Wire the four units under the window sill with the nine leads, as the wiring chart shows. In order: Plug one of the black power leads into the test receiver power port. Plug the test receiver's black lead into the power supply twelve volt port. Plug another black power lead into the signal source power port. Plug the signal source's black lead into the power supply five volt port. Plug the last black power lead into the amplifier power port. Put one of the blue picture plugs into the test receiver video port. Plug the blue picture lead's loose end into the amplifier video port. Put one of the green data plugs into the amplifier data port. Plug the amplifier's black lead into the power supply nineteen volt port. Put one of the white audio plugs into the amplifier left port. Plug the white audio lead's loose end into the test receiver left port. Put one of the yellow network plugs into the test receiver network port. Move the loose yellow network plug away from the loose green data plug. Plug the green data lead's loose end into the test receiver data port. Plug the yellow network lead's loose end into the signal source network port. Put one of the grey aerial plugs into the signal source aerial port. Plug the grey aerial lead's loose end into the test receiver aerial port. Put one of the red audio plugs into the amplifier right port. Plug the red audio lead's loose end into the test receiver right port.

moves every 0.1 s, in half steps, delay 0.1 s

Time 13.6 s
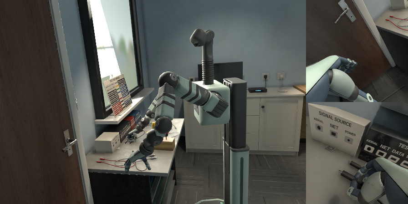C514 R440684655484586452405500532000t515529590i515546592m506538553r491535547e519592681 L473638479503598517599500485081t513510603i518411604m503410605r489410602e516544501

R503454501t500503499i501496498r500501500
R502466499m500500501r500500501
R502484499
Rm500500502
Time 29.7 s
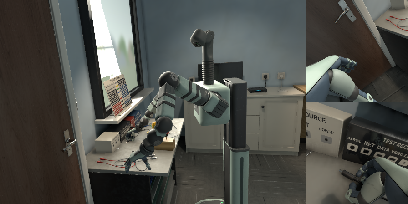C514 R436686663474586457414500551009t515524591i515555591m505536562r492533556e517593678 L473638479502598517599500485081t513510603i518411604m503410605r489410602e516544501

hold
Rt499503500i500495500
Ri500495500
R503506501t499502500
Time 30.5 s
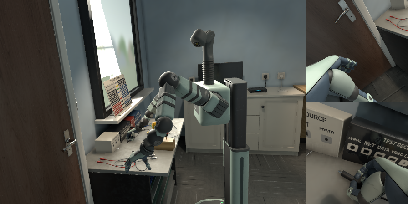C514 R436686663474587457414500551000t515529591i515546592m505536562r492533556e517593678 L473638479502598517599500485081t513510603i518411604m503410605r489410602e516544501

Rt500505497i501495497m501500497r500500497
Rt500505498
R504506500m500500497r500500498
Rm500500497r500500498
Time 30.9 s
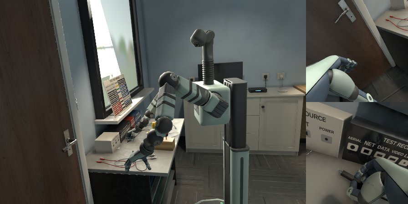C514 R436686663474587457414500551000t515528590i516546591m506536559r492534553e517593678 L473638479502598517599500485081t513510603i518411604m503410605r489410602e516544501

hold
Rm500500497r500500498
hold
Rm500500497r500500498
hold
Rm500501498r500501498
hold
R504502500t500507497i501493497
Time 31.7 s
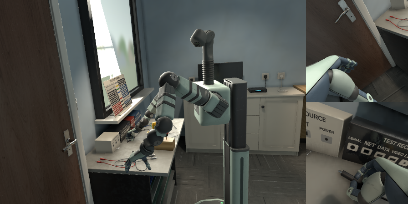C514 R436686663474587457414500551001t515528590i516546591m505537553r492535549e517593678 L473638479502598517599500485081t513510603i518411604m503410605r489410602e516544501

R504494500t500508497r500501499
R504480500
R503462501t500507497r500501499
R502454499t500504498i501495497r500501499
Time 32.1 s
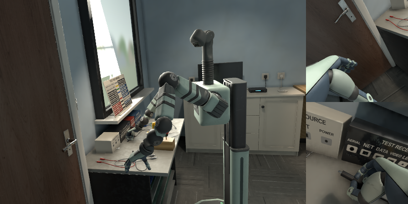C514 R436683663475587457414500551000t515529590i515546592m505537553r491535548e517591679 L473638479503598517599500485081t513510603i518411604m503410605r489410602e516544501

R502454499t500503499
R502464499i501496498m500500501r500500501
R502482499
hold
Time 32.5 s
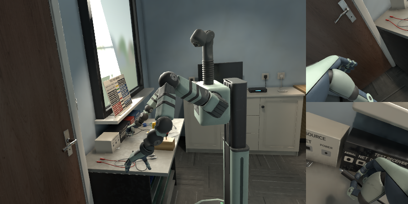C514 R436675663475587457414500551000t515529590i516545591m505537554r492536548e519584682 L473638479502598517599500485081t513510603i518411604m503410605r489410602e516544501

hold
R525488499500502500500
R551478497500504500500
R568468498500510500500
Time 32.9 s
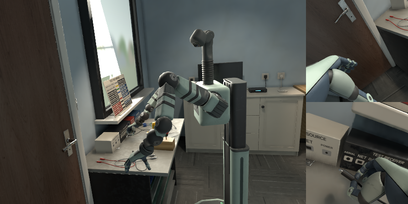C514 R441673663474587458415500553000t515529590i516545591m505537554r492536548e523581685 L473638479503598517599500485081t513510603i518411604m503410605r489410602e516544501

R579464503500516500500
R583462514499522498500t501504498m500500501
R583464525500530496500t501505498
R578468538500536496500t501506497i501495497m500500499r500500499e571504538
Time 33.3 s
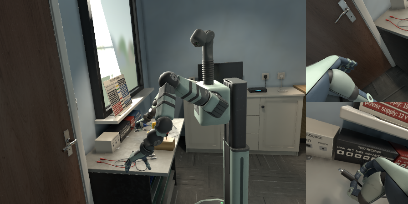C514 R457666665469587461423501564000t515529590i516545591m505537554r492536548e534577693 L473638479502598517599500485081t513510603i518411604m503410605r489410602e516544501

R569472550501542497500
R560476564499548496500t501507497i501494497
R549482575499550496500t501508496i501493496
R537488582500552496500
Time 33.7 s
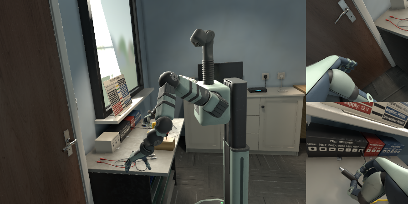C514 R471661677460588473448503585000t515530590i517545591m505537553r492536547e550579700 L473638479502598517599500485081t513510603i518411604m503410605r489410602e516544501

R526492587500554496500i501493496
R515498591499554496500
R504506591499552496500
R493512589499548496500t501506497i498494497
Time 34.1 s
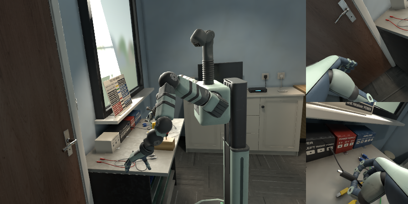C514 R476660696455589488485506599000t515530590i520544591m505537553r492536547e551578700 L473638479502598517599500485081t513510603i518411604m503410605r489410602e516544501

R483516587499544496500t501507497
R474524581499538498500i498493496
R466528572499532498500t501508497
R461528559499524498500i501492495
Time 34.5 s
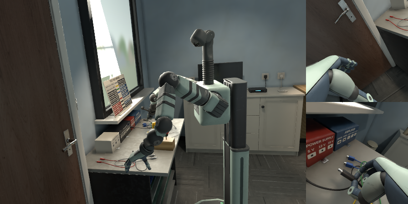C514 R471665716456590501517507598000t514531590i516545592m505537553r492536547e538575695 L473638479502598517599500485081t513510603i518411604m503410605r489410602e516544501

R460528546500514500500
R465526536
R467524526502502499500
R471522518
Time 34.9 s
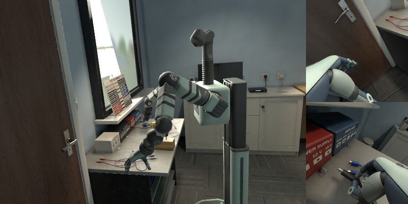C514 R461672726457590505526507596000t514531590i516545592m505537553r492536547e524583685 L473638479502598517599500485081t513510603i518411604m503410605r489410602e516544501

R471522514t501506497i501493496
R472520511501500502500t501504499i501495498
R476516510i501496498
R485510506t501503499m500500501r500500501
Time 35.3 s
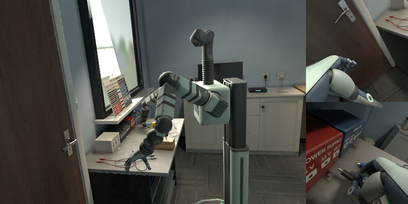C514 R455677729456590505527507596000t514531590i516545592m505537553r492536547e519589681 L473638479502598517599500485081t513510603i518411604m503410605r489410602e516544501

hold
hold
Rm500500501
hold
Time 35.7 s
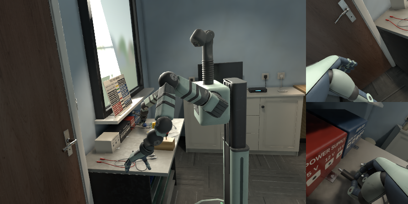C514 R454678729456590505526507596000t514530590i516545592m505537554r492536548e517592678 L473638479502598517599500485081t513510603i518411604m503410605r489410602e516544501

hold
R494494500499502498500
R485492500499504498500
R482494499499504498500
R487496499
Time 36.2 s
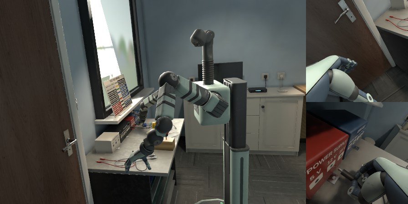C514 R452677730457590506528507596000t514530590i516545592m505537555r492536548e515593676 L473638479502598517599500485081t513510603i518411604m503410605r489410602e516544501

hold
R502498499
hold
hold
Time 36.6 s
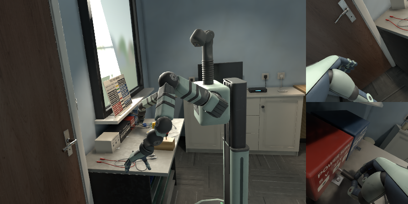C514 R450677730458590506529507595000t514530590i516545592m505537555r492536548e513596672 L473638479502598517599500485081t513510603i518411604m503410605r489410602e516544501

hold
hold
R504496499
hold
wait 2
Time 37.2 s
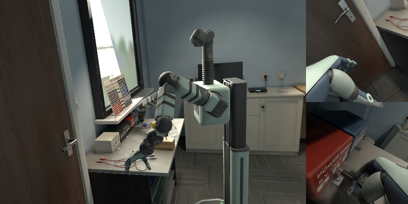C514 R450677730458590506529507595000t514530590i516545592m505537555r492536548e513596673 L473638479502598517599500485081t513510603i518411604m503410605r489410602e516544501

R503498497499500503500
R501500497500502504500
R499500498
R497498499501502502500
R496498500
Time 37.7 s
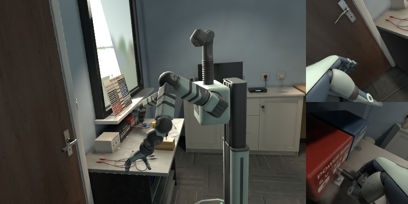C514 R449677730456590506530508595000t514530590i516545592m505537555r492536548e513597672 L473638479502598517599500485081t513510603i518411604m503410605r489410602e516544501

R496498500
hold
R499496498t501504498i501495497
Rt501505498i501494497m500500499
